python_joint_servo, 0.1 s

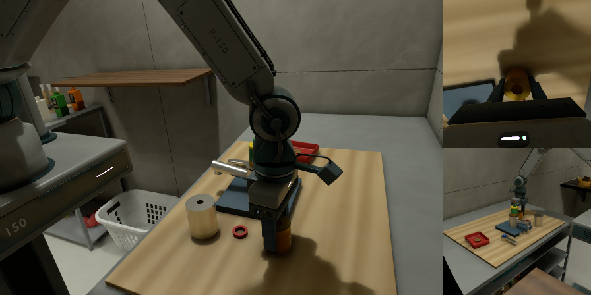R joints -12 48 5 101 -7 32 25, 563 141 40, 0 0 -100, -7 -100 0, 49. Torso joints 585. Base. Camera 681 -249 392, -43 81 -40, 90 43 -10
arm.servo_j([-0.208, 0.838, 0.086, 1.755, -0.115, 0.554, 0.436])
arm.gripper.move(0.049)
torso.move(0.585)
base.move(0.000, 0.000, 0.000)

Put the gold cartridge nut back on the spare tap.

arm.servo_j([-0.208, 0.830, 0.086, 1.757, -0.114, 0.560, 0.436])
arm.gripper.move(0.039)
